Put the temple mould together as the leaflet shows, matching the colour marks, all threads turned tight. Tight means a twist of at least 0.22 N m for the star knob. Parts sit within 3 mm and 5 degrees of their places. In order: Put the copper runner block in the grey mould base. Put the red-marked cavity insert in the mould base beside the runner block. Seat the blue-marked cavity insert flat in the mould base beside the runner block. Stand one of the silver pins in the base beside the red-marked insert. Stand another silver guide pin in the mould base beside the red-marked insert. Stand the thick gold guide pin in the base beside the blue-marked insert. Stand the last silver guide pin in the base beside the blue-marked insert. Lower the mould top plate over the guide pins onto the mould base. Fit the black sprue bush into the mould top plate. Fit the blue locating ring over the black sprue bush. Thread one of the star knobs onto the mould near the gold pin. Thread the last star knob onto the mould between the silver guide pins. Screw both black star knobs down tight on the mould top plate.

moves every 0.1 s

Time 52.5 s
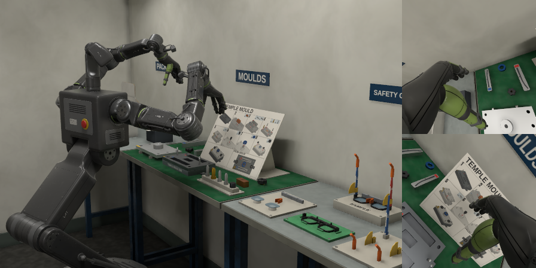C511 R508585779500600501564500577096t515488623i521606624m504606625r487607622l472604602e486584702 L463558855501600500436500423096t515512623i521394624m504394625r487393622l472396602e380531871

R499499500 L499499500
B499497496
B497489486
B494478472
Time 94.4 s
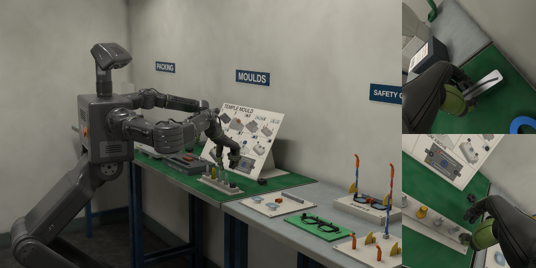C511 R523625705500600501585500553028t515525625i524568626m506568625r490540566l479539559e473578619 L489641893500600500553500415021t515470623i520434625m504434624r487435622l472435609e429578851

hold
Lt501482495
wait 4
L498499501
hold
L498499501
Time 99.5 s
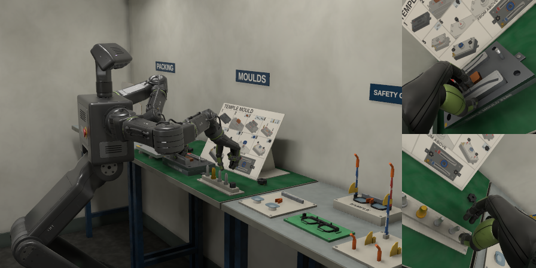C511 R523625705500600501585500553028t515525625i524568626m506568625r490540566l479539559e474578620 L474632779507599510415512449021t515471624i521435626m505435625r487437621l472438609e445560832

L501502502496500505500
L501502502497500504500
L500502501498500502500
L499502501
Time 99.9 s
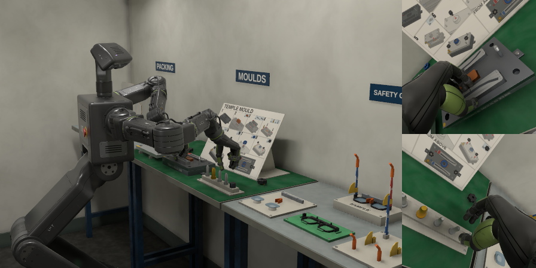C511 R523625705500600501585500553028t515525625i524568626m506568625r490540566l479539559e474578620 L475634779501600506414504449021t515471624i521435626m505435625r487437621l472438609e444562835

L499501501500500500500
hold
hold
L499495500
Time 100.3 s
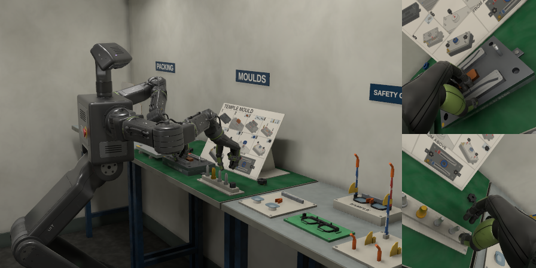C511 R523625705500600501585500553028t515525625i524568626m506568625r490540566l479539559e474578620 L475635779501600506414504449021t515471624i521435626m505435625r487437621l472438609e444562835

L499491500
L499489500
L499489501
L499489501
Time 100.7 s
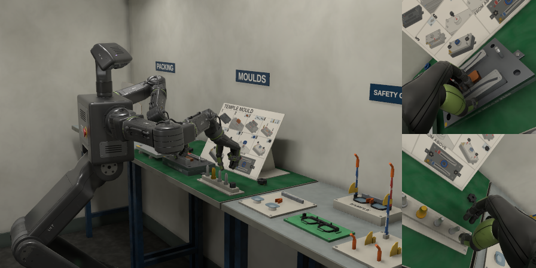C511 R523625705500600501585500553028t515525625i524568626m506568625r490540566l479539559e474578620 L475632779501600506414504449021t515471624i521435626m505435625r487437621l472438609e443561835

L499489500
L499492500
hold
hold
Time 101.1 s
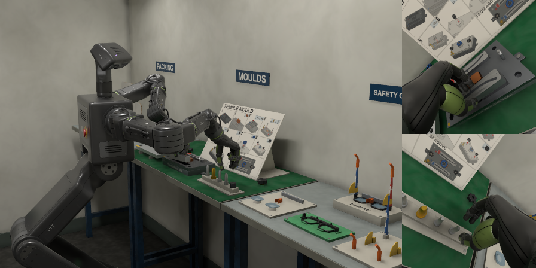C511 R523625705500600501585500553028t515525625i524568626m506568625r490540566l479539559e473578620 L475630779501600506414504449021t515471624i521435626m505435624r487437621l472438609e442559836

hold
L498497500503500498500e504495492
L498498499506500496500t501479493i499514496m499506499r500501500l500502500e509495486
L498502499507500496500t503488496l500499500
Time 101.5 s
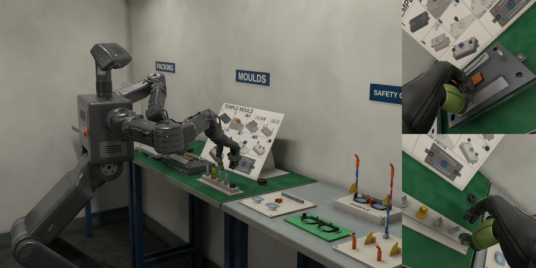C511 R523625705500600501585500553028t515525625i524568626m506568625r490540566l479539559e473578620 L475629779504599511414509449000t515456619i521445623m505440623r487438621l472438609e444558833

L498503499507499496500t502495499i500504499m500503501l500499500
L498501500506499496500t500513505i500494502m500497502r500501501
Lt501505503i500499501m500498501r500501501
Lt500510504i500495502m500498501
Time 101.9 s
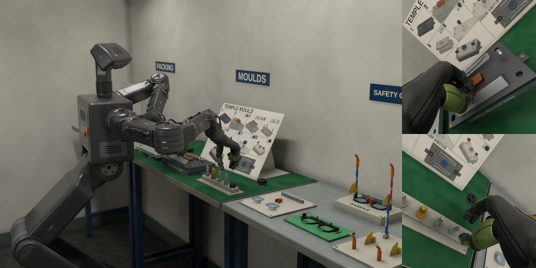C511 R523625705500600501585500553028t515525625i524568626m506568625r490540566l479539559e474578620 L475630779508598518416517449002t515459622i521443624m504441624r487439621l472438609e448558828

Lt500508502i500495501m500497501r500498500l500497500
L498499501499500493500t500510502i500492501m500495501r500495500l500495500
L497498501497501484500t500504500i500497500m500498500r500498500l500498500
L496498500497501486500t500512500i500489500m500489500r500489500l500489500
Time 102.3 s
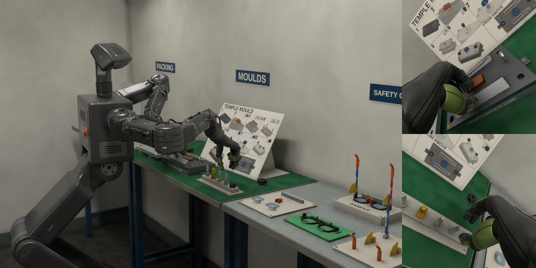C511 R523625705500600501585500553028t515525625i524568626m506568625r490540566l479539559e474578620 L475630779520597517418526449019t515470625i521436626m504436625r487436622l472434609e448559828

hold
L499500500500500499500m500492500
Lt500503500
L499499501
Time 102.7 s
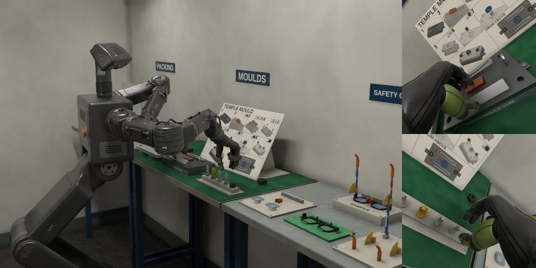C511 R523625705500600501585500553028t515525625i524568626m506568625r490540566l479539559e474578620 L475630779525596516419529449037t515479624i521427625m504427625r487426622l472424609e449560827

hold
hold
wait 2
L500500500
L501502501
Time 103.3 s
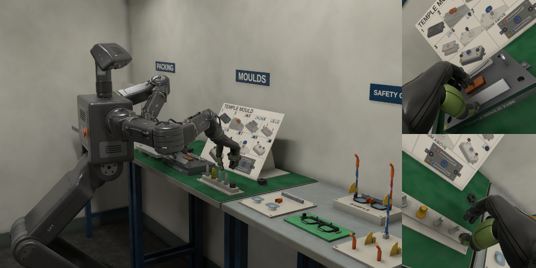C511 R523625705500600501585500553028t515525625i524568626m506568625r490540566l479539559e474578620 L475630779525596516419529449038t515480624i521427625m504427625r487426622l472424609e449560827

L501503502
L501503502
L500502501
L500502501
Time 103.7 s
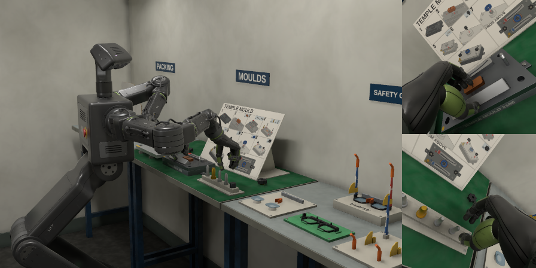C511 R523625705500600501585500553028t515525625i524568626m506568625r490540566l479539559e474578620 L475632779525596516419529449038t515480624i521427625m504427625r487426622l472424609e449561828

L500502501
L501502502
L501502502
L501503502
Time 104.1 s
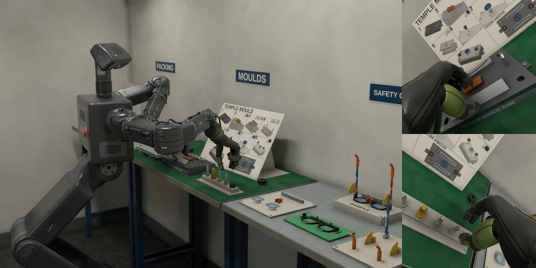C511 R523625704500600501585500553028t515525625i524568626m506568625r490540566l479539559e474578620 L476632780525596516419529449038t515480624i521427625m504427625r487426622l472424609e449562828

L501504502
hold
hold
L498498501
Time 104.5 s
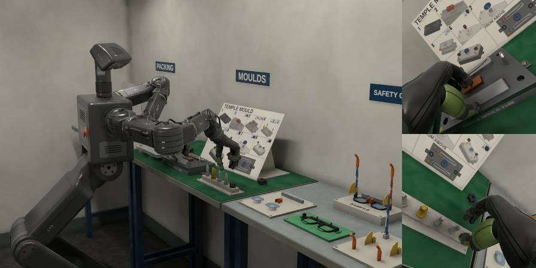C511 R523625704500600501585499553028t515525625i524568626m506568625r490540566l479539559e474578620 L476633780524596515419529449038t515481624i521427625m504427625r487426622l472424609e449562828

L496495501
L492495509498499502500t500499500e491493510
L487496519496499506500e478491527
L486499523495500508500e471494534
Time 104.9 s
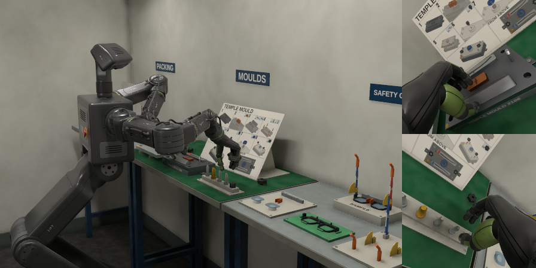C511 R523625704500600501585500553028t515525625i524568626m506568625r490540566l479539559e474578620 L473631783520597513418524448037t515479624i521427625m504427625r487426622l472424609e444560834

L489502521494500509500e471497530
L495504513494500509500
L499505505495500507500
L500503501497500504500
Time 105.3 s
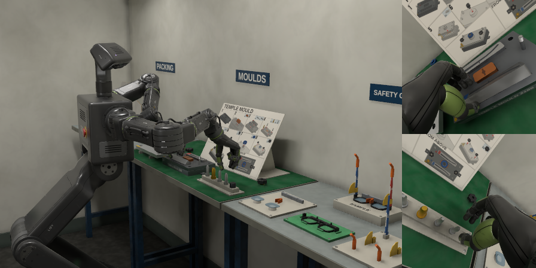C511 R523625705500600501585500553028t515525625i524568626m506568625r490540566l479539559e473578620 L470633789508600504416509446037t515479624i521427625m504427625r487426622l472424609e434559844

hold
hold
hold
L499500501500500501500
L499500501500500502500
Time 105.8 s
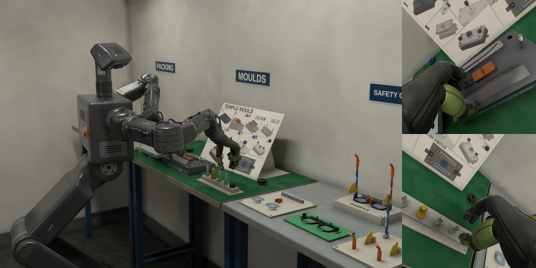C511 R523625705500600501585500553028t515525625i524568626m506568625r490540566l479539559e473578620 L470634789506600504416507446037t515479624i521427625m504427625r487426622l472424609e434560844

L500501500
L501502501
L501503502499501500500
L501502502
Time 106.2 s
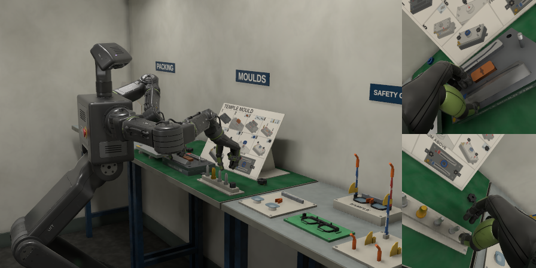C511 R523625705500600501585500553028t515525625i524568626m506568625r490540566l479539559e473578620 L470635789505600503416506447038t515480624i521427625m504427625r487426622l472424609e433560845

L501503503500500500500
L502504503t500499500
L502504503t500498500
L501505503
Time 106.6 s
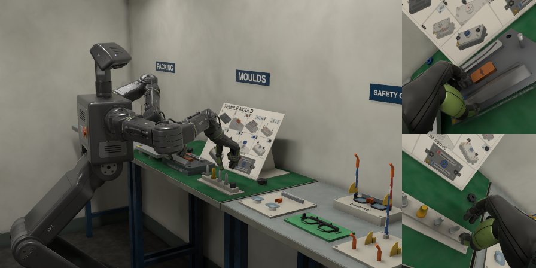C511 R523625704500600501585499553028t515525625i524568626m506568625r490540566l479539559e473578620 L471635790504600503415505447041t515483624i521427625m504427625r487426622l472424609e433560845

L501505503t501495500
hold
Lt501494500
Lt501493500
Lt501492500
L499504502503497501500
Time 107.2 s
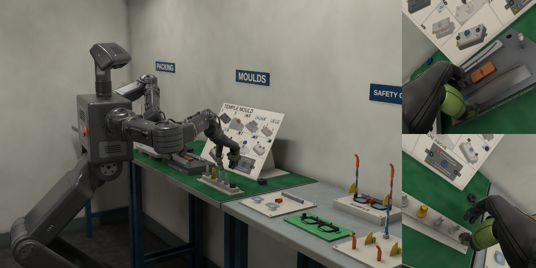C511 R523625704500600501585499553028t515525625i524568626m506568625r490540566l479539559e474578620 L471635790504600502415504447041t515483624i521427625m504427625r487426622l472424609e433561845

L496500500505494503500t501491500
L496499499506493503500t500495500i500502500m500501500r500506500l501506500
L498499499t499498500i500501500r500501500l501501500
L498500500501499500500
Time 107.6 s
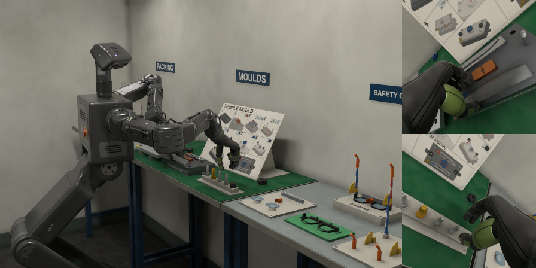C511 R523625704500600501585500553028t515525625i524568626m506568625r490540566l479539559e474578620 L470635789499600508419504441036t515479625i521428625m504428625r487430622l473428609e438560840

hold
hold
L499499501i500505500m500505500r500506500l500504500
Lr500506500
